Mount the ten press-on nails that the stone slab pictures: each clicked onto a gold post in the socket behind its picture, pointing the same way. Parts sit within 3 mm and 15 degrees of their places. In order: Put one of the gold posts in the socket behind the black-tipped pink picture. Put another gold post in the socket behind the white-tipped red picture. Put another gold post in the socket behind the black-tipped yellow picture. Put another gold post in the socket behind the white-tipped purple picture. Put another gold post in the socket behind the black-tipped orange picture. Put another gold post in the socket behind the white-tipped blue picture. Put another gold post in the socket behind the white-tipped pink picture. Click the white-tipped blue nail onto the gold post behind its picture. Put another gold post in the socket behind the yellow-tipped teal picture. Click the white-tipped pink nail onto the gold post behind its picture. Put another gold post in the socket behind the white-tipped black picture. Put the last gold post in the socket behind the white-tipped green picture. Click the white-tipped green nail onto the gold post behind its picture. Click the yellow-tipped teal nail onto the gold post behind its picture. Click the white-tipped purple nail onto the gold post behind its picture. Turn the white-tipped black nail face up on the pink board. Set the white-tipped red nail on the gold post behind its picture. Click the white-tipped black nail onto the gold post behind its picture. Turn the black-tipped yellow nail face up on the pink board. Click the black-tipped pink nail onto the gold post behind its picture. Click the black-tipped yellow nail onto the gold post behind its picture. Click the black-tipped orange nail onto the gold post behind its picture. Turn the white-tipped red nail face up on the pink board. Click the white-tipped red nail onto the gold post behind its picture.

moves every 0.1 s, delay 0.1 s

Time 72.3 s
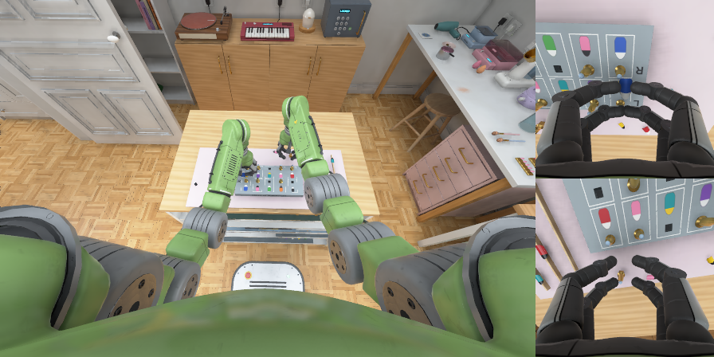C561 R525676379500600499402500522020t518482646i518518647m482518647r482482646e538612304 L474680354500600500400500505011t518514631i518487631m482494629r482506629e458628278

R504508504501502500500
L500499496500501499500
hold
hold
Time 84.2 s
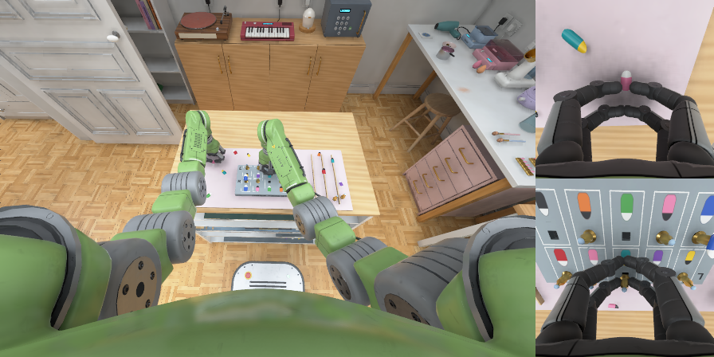C561 R502682359500600503400500498000t518493646i518506646m482512647r482487647e531624285 L435693381501600502400500509008t518513631i518489631m482494630r482506630e443618303

R513480513499500500500e502483515 Lt500493496r500493496e500499502
R526484526498499499500
R536495536497499498500
R538511538497500498500
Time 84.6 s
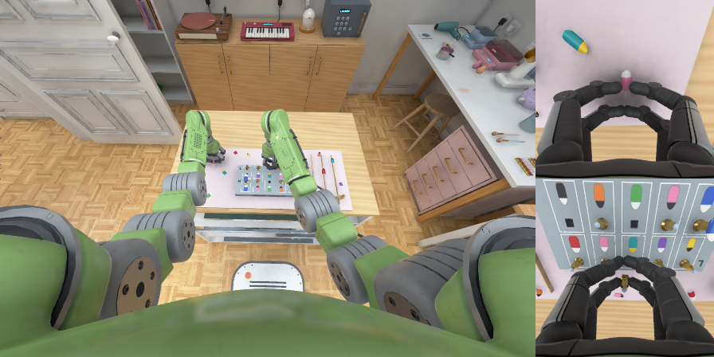C561 R509676367500600501400500497000t518493646i518506646m482512647r482487647e533617295 L435693381501600503400500509008t518513631i518489631m482494630r482506630e443618303

R533521532497500498500
R522522520
R511517509
R503513501
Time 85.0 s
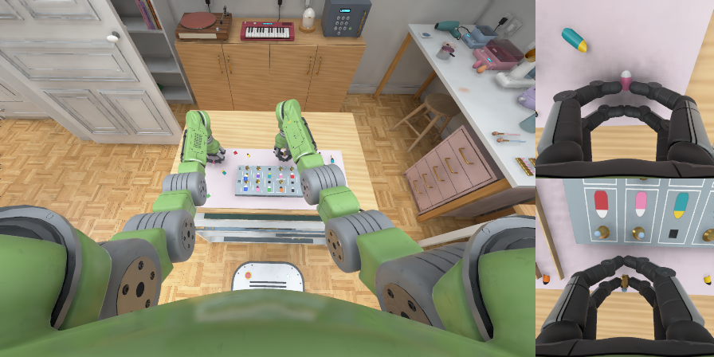C561 R520684378503600497400503497000t518493646i518506646m482512647r482487647e534611304 L434693380501600502400500509008t518513631i518489631m482494630r482506630e443618302

R501509498
R500507498
R500506498
R501504499
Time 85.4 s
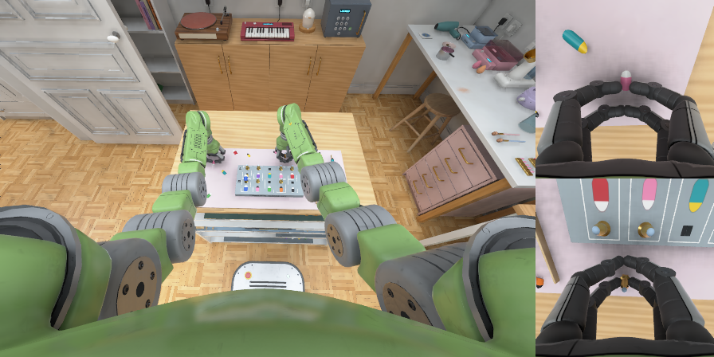C561 R520687379503600498400503497000t518493646i518506646m482512647r482487647e535611306 L435693381501600503400500509008t518513631i518489631m482494630r482506630e443618303

hold
Rt500498500i500501499m500497499r500503499
Rt500493500i500508500m500503499r500498499
Rt500490501i500512501m500506500r500495500
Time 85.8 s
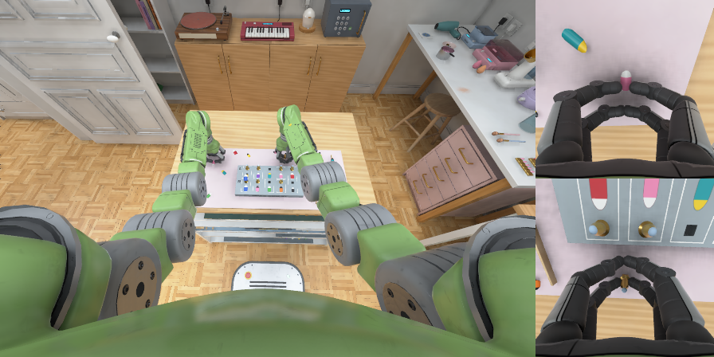C561 R520689379503600498400503497000t518491646i518506646m482512647r482487647e535611305 L435693381501600503400500509008t518513631i518489631m482494630r482506630e443618303

Ri500511501m500506500r500494500
hold
Rr500498500
hold
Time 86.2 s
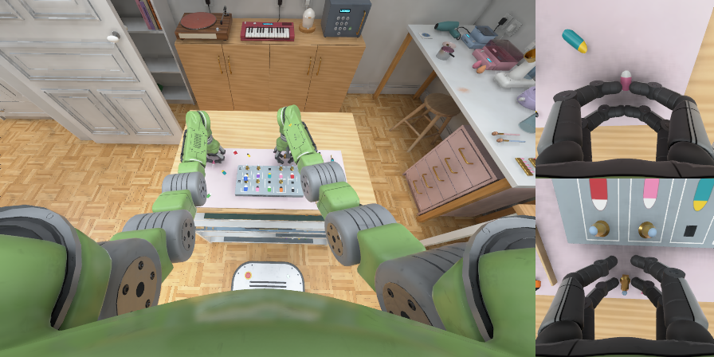C561 R520689379503600498400503497019t518482647i518517647m482518647r482482647e535611305 L435693381501600503400500509008t518513631i518489631m482494630r482506630e443618303

hold
hold
hold
hold
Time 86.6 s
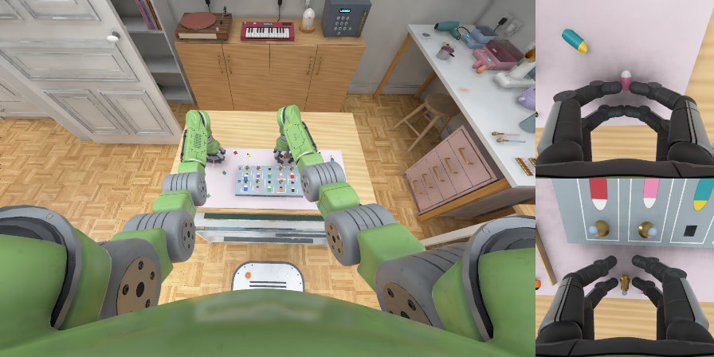C561 R520689379503600498400503497020t518482647i518518647m482518647r482482647e535611305 L435693381501600503400500509008t518513631i518489631m482494630r482506630e443618303

hold
R500497498
R500495498
R501491498
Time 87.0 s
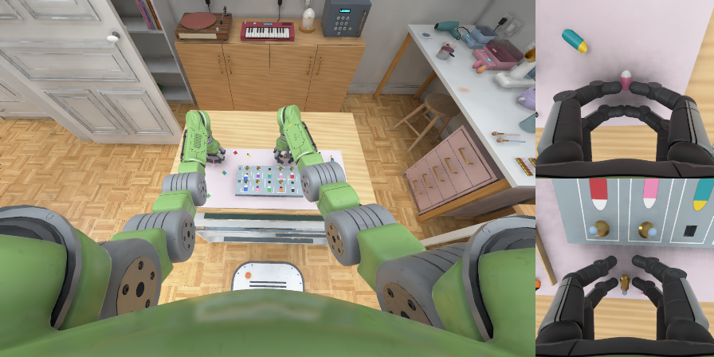C561 R520688379503600498400503497020t518482647i518518647m482518647r482482647e535611305 L435693381501600503400500509008t518513631i518489631m482494630r482506630e443618303

R501486499
R501480498
R500476499
R501484498
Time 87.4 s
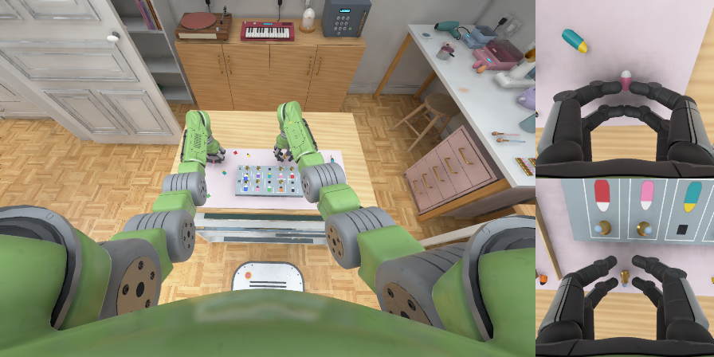C561 R520682379503600498400503497020t518482647i518518647m482518647r482482647e535611304 L435693381501600503400500509008t518513631i518489631m482494630r482506630e443618303

hold
hold
hold
hold
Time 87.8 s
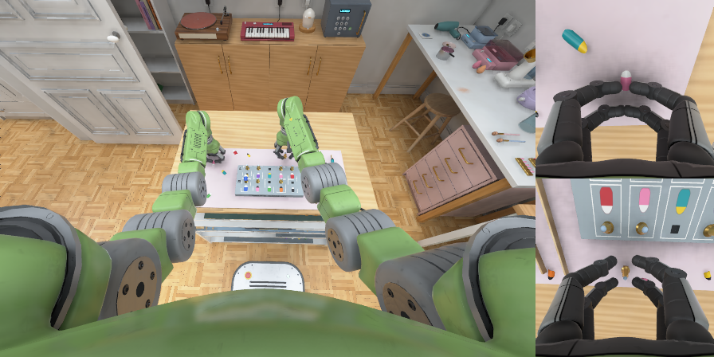C561 R520679379503600498400503497020t518482647i518518647m482518647r482482647e535611304 L435693381501600503400500509008t518513631i518489631m482494630r482506630e443618303

hold
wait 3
R501498498
hold
R501499498
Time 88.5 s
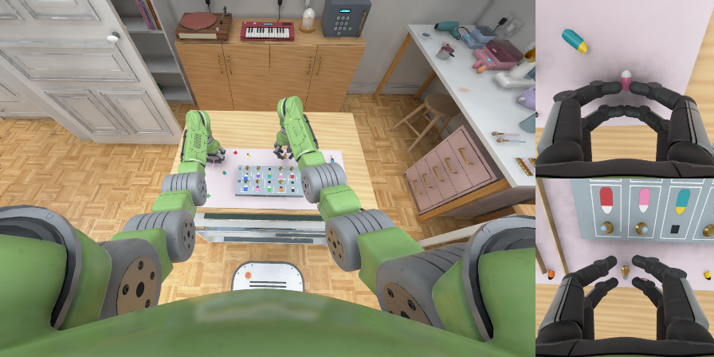C561 R520679379503600498400503497020t518482647i518518647m482518647r482482647e535611304 L435693381501600503400500509008t518513631i518489631m482494630r482506630e443618303

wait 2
L504487497501505501500
R501499499500501500500 L507476496500512501500
L514471493500524501500
R501499499501502501500 L520474490499534501500
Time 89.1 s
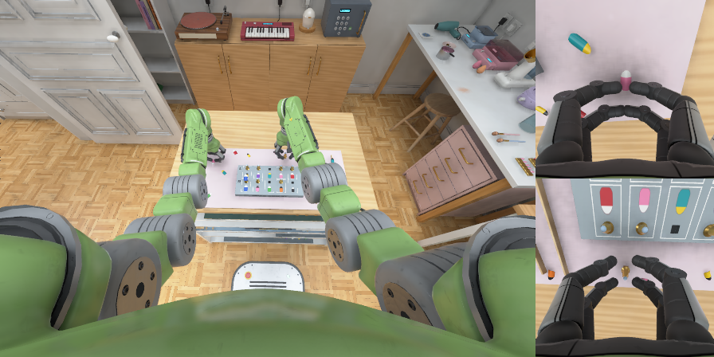C561 R520679379503600498400503498020t518482647i518518647m482518647r482482647e535611304 L436689380500600503401500517008t518513631i518489631m482494630r482506630e444619301

R500499500501503501500e501501501 L524482488499542501500e510496492
R500499500501503501500 L525489488499545501500
R500499500501503501500 L526493487499546501500
R501500500501503501500 L526493488500546501500
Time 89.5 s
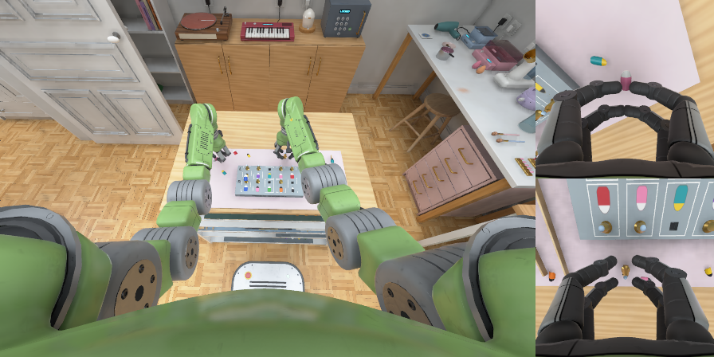C561 R520680379502600499400502501020t518482647i518518647m482518647r482482647e535612304 L446681376500600502430498571008t518513631i518489631m482494630r482506630e449620296

R501499500501503501500 L526493488500546501500
R501499500501502501500 L526494488499546501500
L526493488499546501500
R500499499500501500500 L525493488499547501500
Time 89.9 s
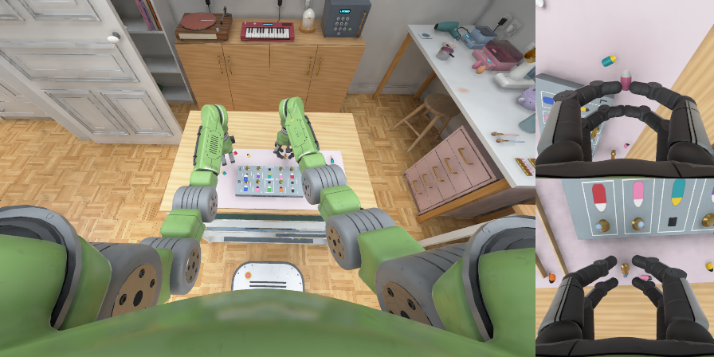C561 R520680380500600500400500505020t518482647i518518647m482518647r482482647e535613304 L456679371500600502488498599008t518513631i518489631m482494630r482506630e453620292

L525494487499546500500
L526494487499546500500
L526493488500546500500
L525493488500546500500
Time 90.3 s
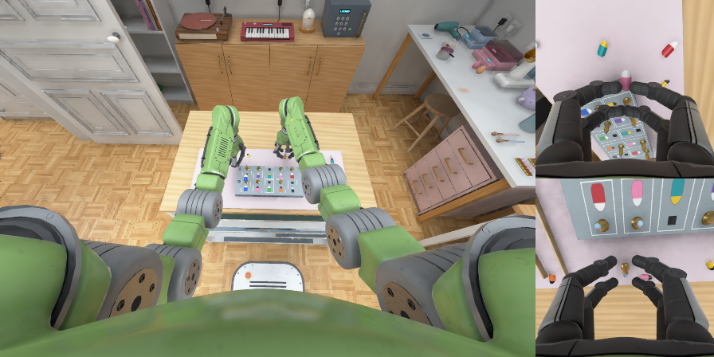C561 R520680380500600500400500506020t518482647i518518647m482518647r482482647e535612304 L467676366500600501551499586008t518513631i518489631m482494630r482506630e457619289

L525493487499546500500
L525493488499546500500
L525493489500545500500
L523494489500542500500
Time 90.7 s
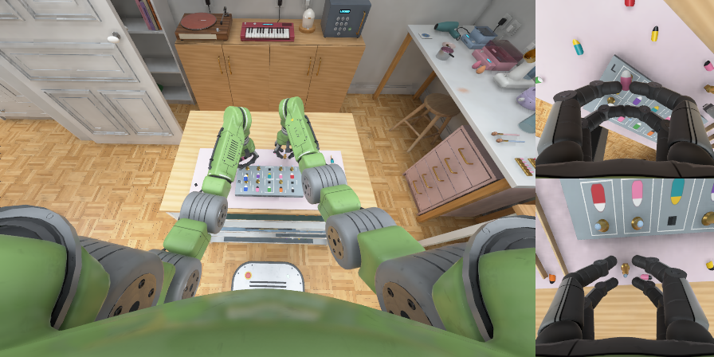C561 R520680380500600500400500506020t518482647i518518647m482518647r482482647e535612304 L477674362500600500593500538008t518513631i518489631m482494630r482506630e460617286

L518495491500532500500
L511497493499521500500
L505498497499510500500
Lt500493495i500508496
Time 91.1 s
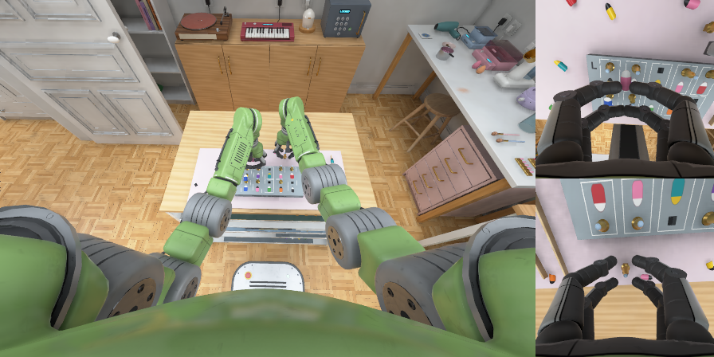C561 R520680380500600500400500506020t518482647i518518647m482518647r482482647e535612304 L483672359500600500600500498008t518513631i518489631m482494630r482506630e462616285

hold
hold
R500513498
R500524498500501500500e500501503 Le500494500
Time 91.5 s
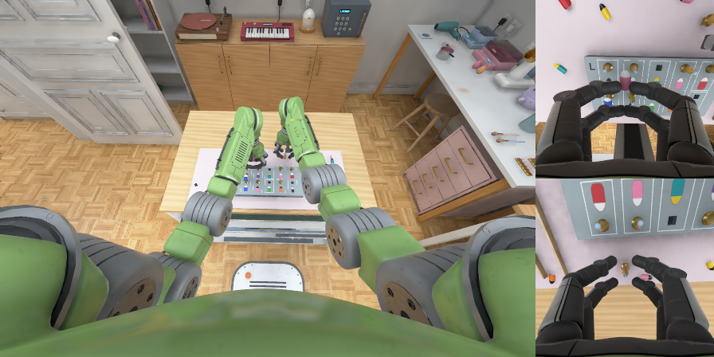C561 R520680380500600500400500506020t518482647i518518647m482518647r482482647e535612304 L483672359500600499600500497008t518512630i518488632m482494630r482506630e462615285

R500524498e500501504
R500514499t500503500i500497500m500497500r500503500e500500503
R500507499t500506500i500495500m500495500r500505500e500500502
Ri500495500m500495500e500499501
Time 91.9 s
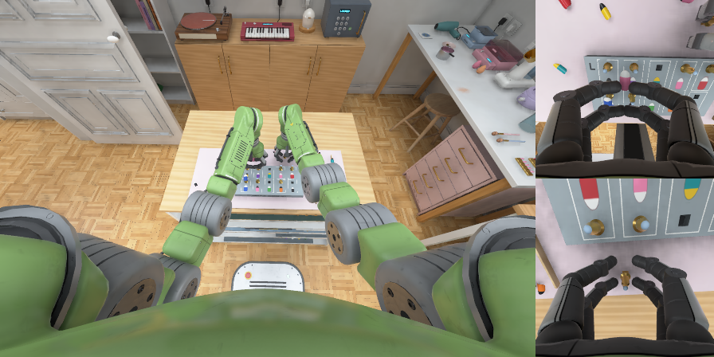C561 R520689380500600499400500507017t518484647i518517647m482517647r482483647e535612305 L483672359500600499600500497008t518512630i518488632m482494630r482506630e462614285

Rt500506500i500495500m500495500r500505500 Lt500495497i500510494
Rt500506500i500495500m500495500r500505500
Rt500506500i500495500m500495500r500505500
Rt500506500i500495500m500499500r500500499
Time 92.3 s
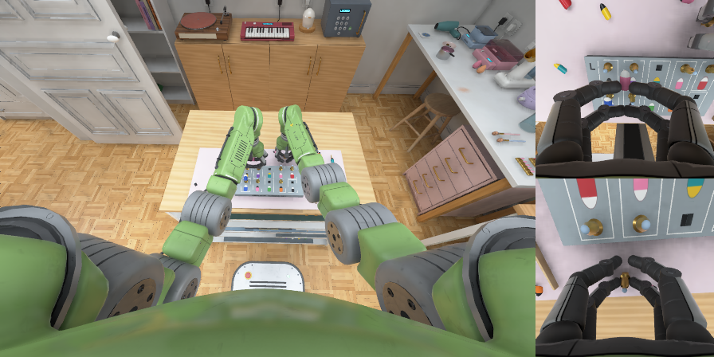C561 R520688380500600500400500507003t518491647i518511647m482513647r482487647e535612305 L483671359500600500600500497008t518512630i518488632m482494630r482506630e462614285

Ri500495500m500500499r500500499
Rt500502499i500497499m500495498r500505499
Rt500504497i500493496m500489496r500510497
Rt500503498i500495497m500492498r500508498
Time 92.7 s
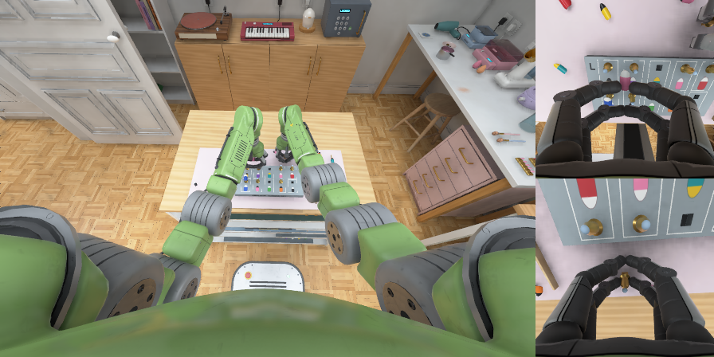C561 R520689380500600500400500507000t518495647i518508647m482512647r482488647e535612305 L483671359500600499600500497008t518512630i518488632m482494630r482506630e462614285

hold
R500498498
R500495498
R500490498m500493497
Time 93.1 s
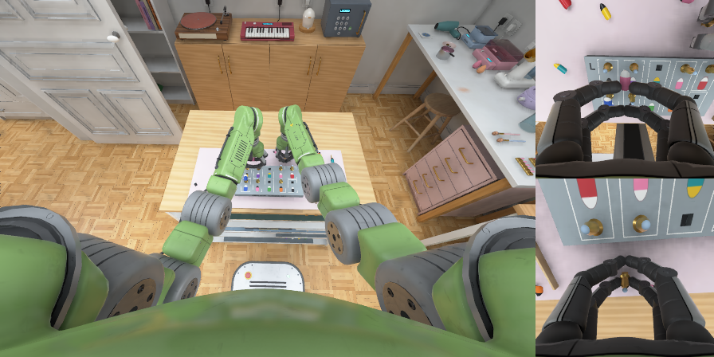C561 R520688380500600499400500507000t518495646i518507646m482512647r482488647e535613305 L483671359500600499600500497008t518512630i518488632m482494630r482506630e462614285

R500484499
R500482499
R500487499
R500494498
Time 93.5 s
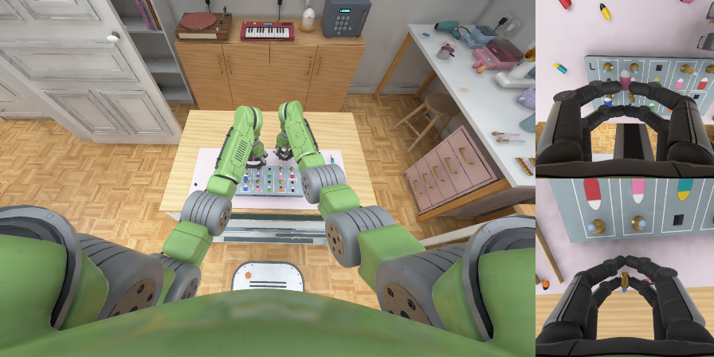C561 R520683380500600500400500507000t518495646i518507646m482511647r482488647e535612304 L483671359500600499600500497008t518512630i518488632m482494630r482506630e462614285

hold
hold
L493499499i500511493
Rt500502498i500497498 L483499499
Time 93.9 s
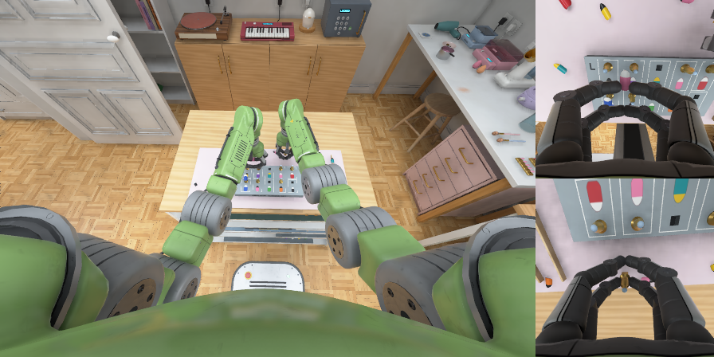C561 R520682380500600499400500507000t518495646i518507646m482511647r482488647e535612304 L483671359500600499600500497008t518512630i518488632m482494630r482506630e462614285

L467499499
R499497498501500500500 L454500499
R496487493502500501500t500502499 L446499500
R490478487504499503500 L447499500
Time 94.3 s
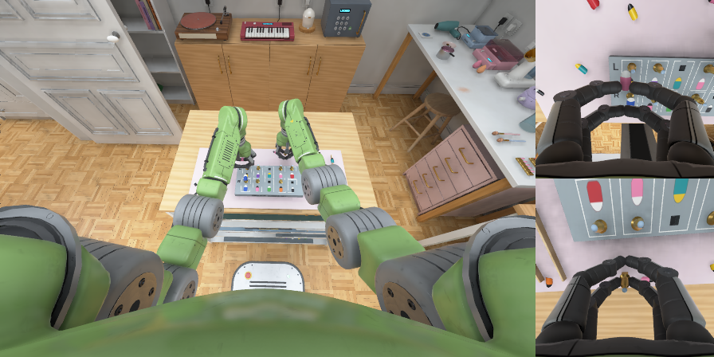C561 R519680379500600501400500507000t518495646i518508646m482511647r482488647e535614303 L466671359500600500600500497008t518512631i518488631m482494630r482506630e455614283

R481475476507498505500 L459499500
R473482465510497506500 L474499499
R468503459511497507500 L489499499
R469522460510497507500e502529449 Le499501502
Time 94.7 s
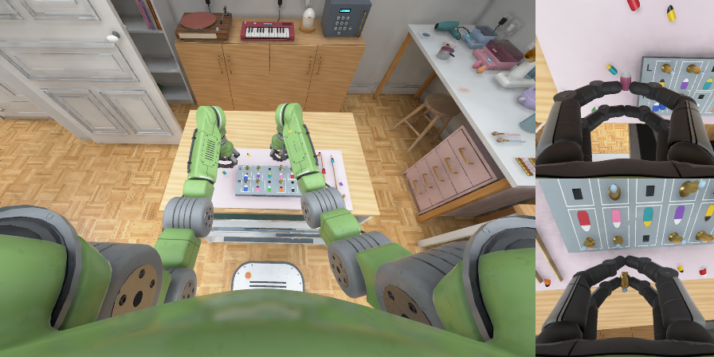C561 R509674368492599514400492503000t518494646i518508646m482511647r482488647e536625286 L454671360500600499600500497008t518513631i518488631m482494630r482506630e451614283

R476526469508498506500
R484519481506499504500 L501499500501501500500
R492510491
L500499500500500500500
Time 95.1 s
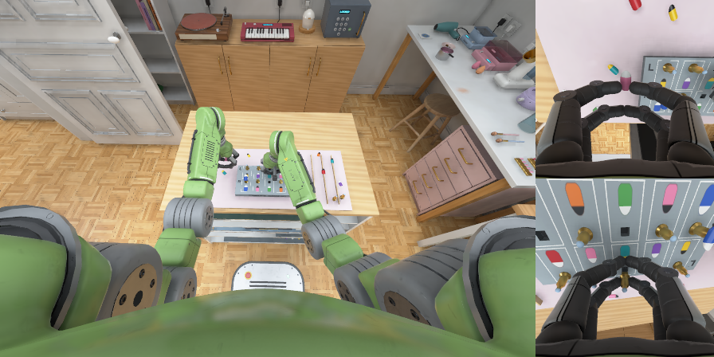C561 R502683360486597522401486500000t518494646i518508646m482511647r482488647e536633274 L454672360500600500600500496008t518513631i518488631m482494630r482506630e451615283

Rt500503499i500496499 L500499499
hold
hold
hold
Rt500502499
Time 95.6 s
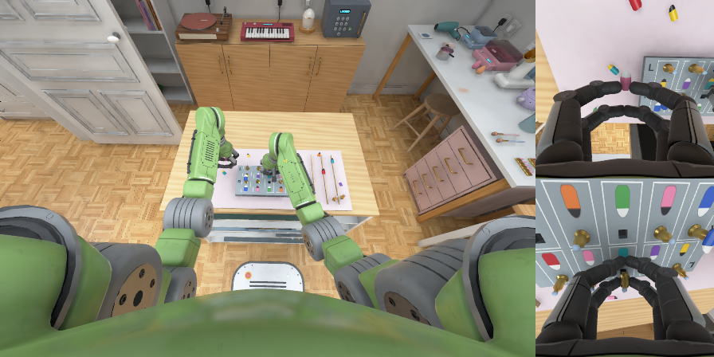C561 R501683359486597522401486500000t518495646i518508646m482511647r482488647e536633274 L454672360500600500600500497008t518513631i518488631m482494630r482506630e451615283

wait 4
R500500499
hold
hold
hold
R500502499
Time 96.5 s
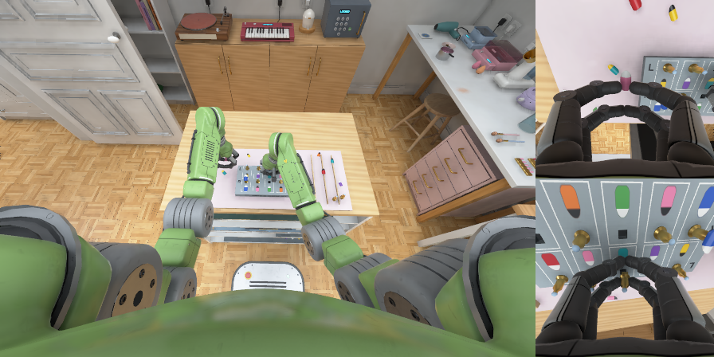C561 R501683360486597522401486500000t518494646i518507646m482511647r482488647e536633274 L454672360500600500600500497008t518513631i518488631m482494630r482506630e451615283

R500504499
R501503497
R503501496
R504500495
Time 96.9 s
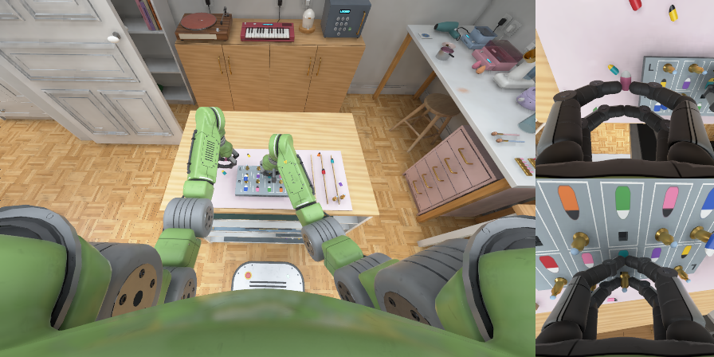C561 R501685359486597522401486500000t518494646i518507646m482511647r482488647e536633273 L454672360500600500600500497008t518513631i518488631m482494630r482506630e451615283

R504499495499500500500
R501499498495500496500
R499499502490501492500
R497499505487501489500
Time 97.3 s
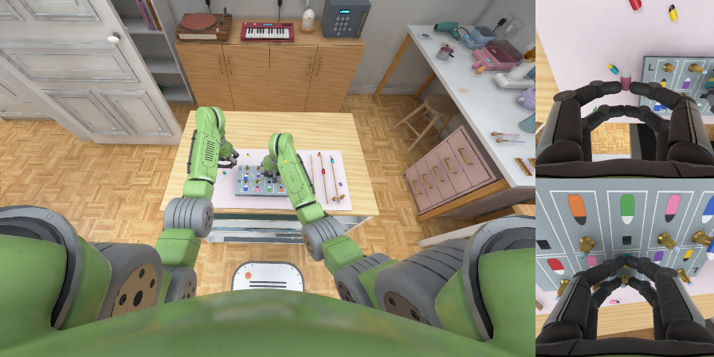C561 R502685359491598515400491501000t518494646i518507646m482512647r482488647e535631277 L453672360500600500600500497008t518513631i518488631m482494630r482506630e451615283

R496500505486501489500
R497501503491500493500
R498500502 Lt500495498
Ri500497498
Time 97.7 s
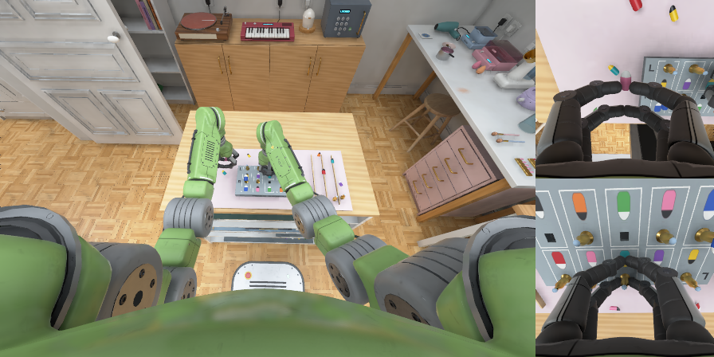C561 R501685359501600502400501502000t518494646i518507646m482512647r482488647e530624286 L454672360500600500600500497008t518513631i518489631m482494630r482506630e451615282

hold
hold
Ri500497499 Lt500493495i500508495
hold
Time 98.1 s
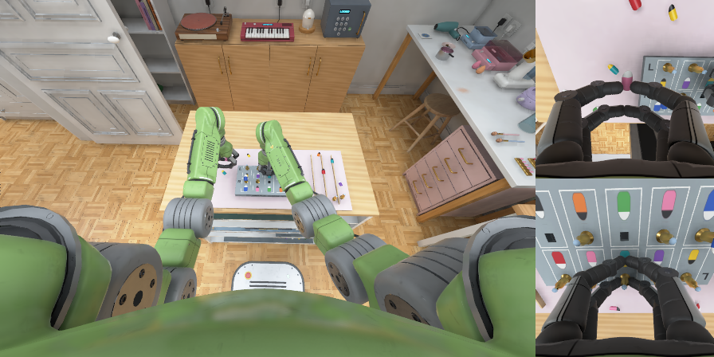C561 R501685360501600502400501502000t518495646i518508645m482512647r482488647e530624287 L454672360500600500600500497008t518514632i518490630m482494630r482506630e451615283

hold
hold
hold
R500501499
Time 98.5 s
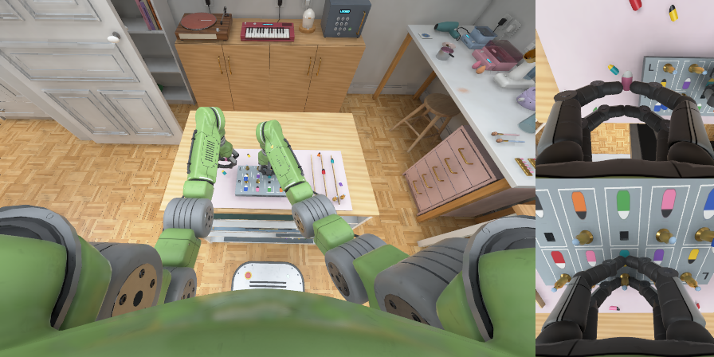C561 R501685360501600502400501502000t518495646i518508646m482512647r482488647e530624287 L454672360500600500600500497008t518514632i518490630m482494630r482506630e451615283

R500503500
R500503500t500499500i500499499m500496498r500504498
R500503499t500493500i500505500m500502499r500498499
R500502499t500489501i500509501m500505500r500495500 Li500507497
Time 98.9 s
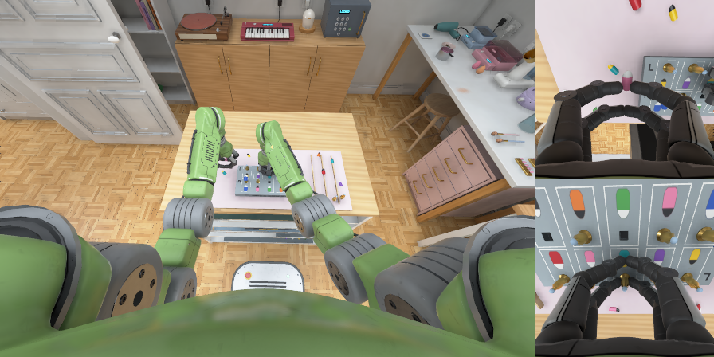C561 R501686360501600503400501502000t518492646i518508645m482512646r482488647e530624287 L454672360500600500600500497008t518514632i518490630m482494630r482506630e451615283

Rt500490501i500509501m500506500r500494500
R501499499r500495500
R501496499t500497500i500505501m500502500r500498500
R501487499
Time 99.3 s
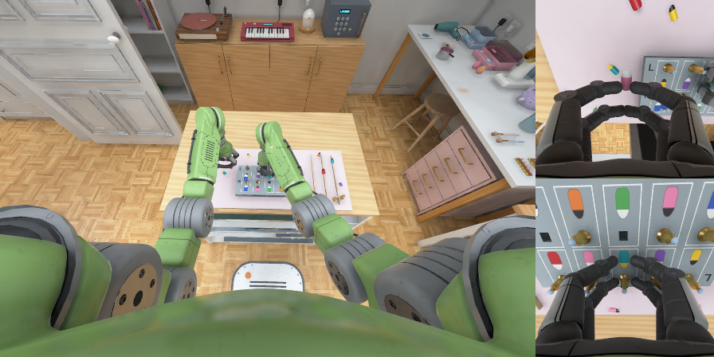C561 R501686360501600502400501502017t518483647i518516646m482517647r482482647e530624287 L454672360500600500600500497008t518513631i518489631m482494630r482506630e451615283

R501476498i500501500
R506469496500498500500
R515470492500496500500m500501500
R533480484499491500500
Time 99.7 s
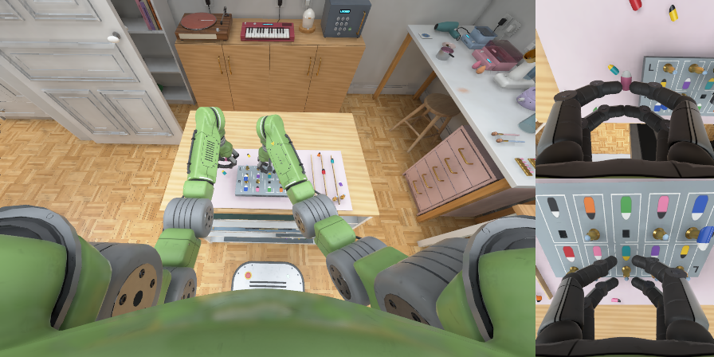C561 R504676359501600503400501499019t518482646i518518646m482518647r482482647e531623285 L454672360500600500600500497008t518513631i518489631m482494630r482506630e451615283

R550492476499486500500 L502499499
R562499470499482499500i500501500 L509500499
R567500468499480499500 L519501498
R569500467498480499500 L536504498
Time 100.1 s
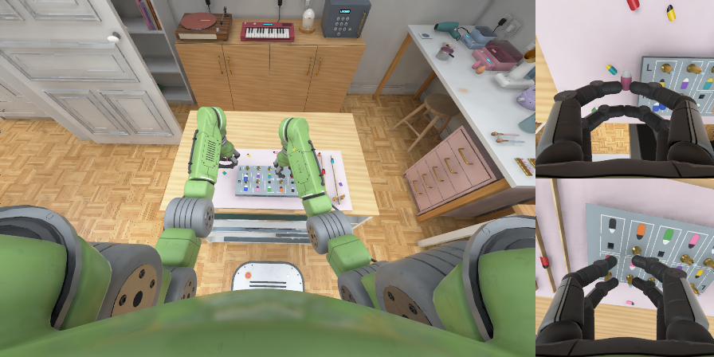C561 R522673350500600503402501480020t518482646i518518646m482518647r482482647e539626276 L456673360500600500600500497008t518513631i518489631m482494630r482506630e451615283

R569501467498480499500 L551506498
R569501467498480499500 L562508498
R568502468499480499500 L566508498
R567507468499480499500 L567508498
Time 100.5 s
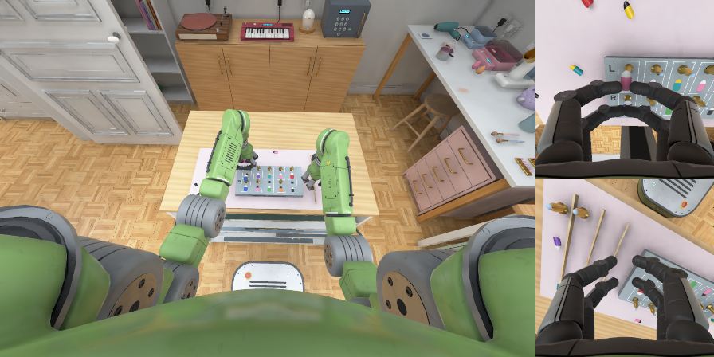C561 R553674336500600501413500451020t518482646i518518646m482518647r482482647e549628259 L480676360499600499600501497008t518513631i518489631m482494630r482506630e460616285

R562513469499481499500 L567508497
R548515476499485499500 L564508497
R532514484499490499500 L558507498
R516509491 L542505498
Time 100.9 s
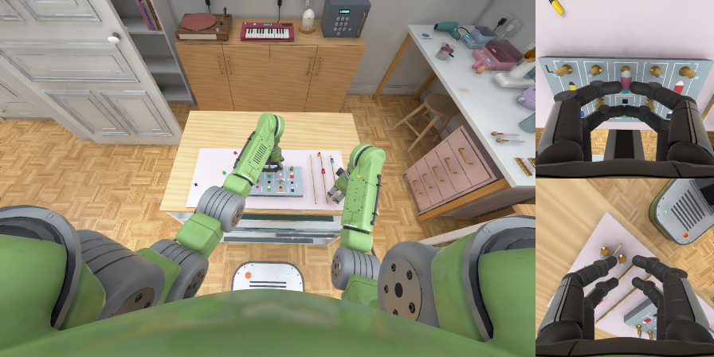C561 R573679326499600501425500433020t518482646i518519646m482518647r482482647e551629253 L506679359499600499600501497008t518513631i518489631m482494630r482506630e472615290

L526503499
L511501499
R498499499 L503500499
hold
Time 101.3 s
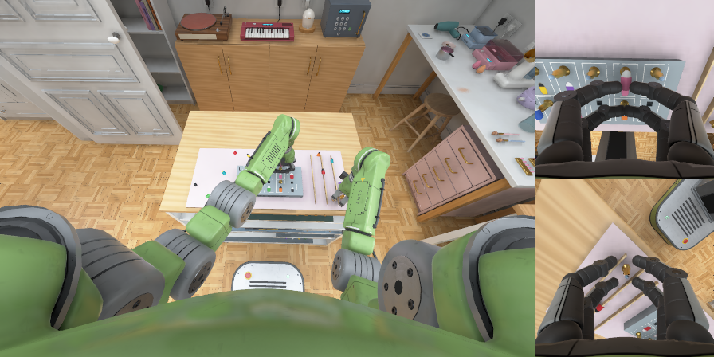C561 R575680325500600500426500433020t518482646i518519646m482518647r482482647e551629252 L513680359500600500600500497008t518513631i518489631m482494630r482506630e476614291

hold
hold
L499499499
hold
hold
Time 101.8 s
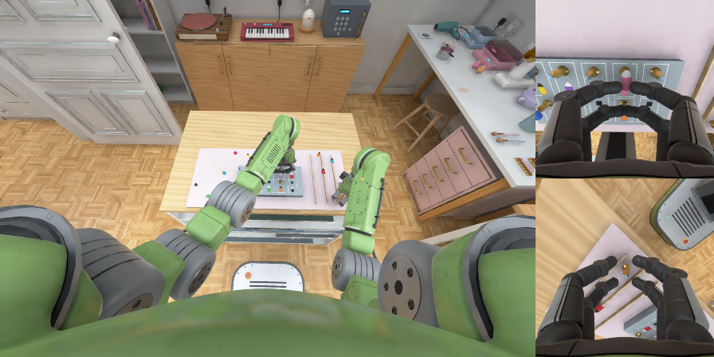C561 R575680325500600500426500433020t518482646i518519646m482518647r482482647e551629252 L513680359500600500600500497008t518513631i518489631m482494630r482506630e476614291

hold
L498499499
hold
R498499499 L498499499
hold
R499499499
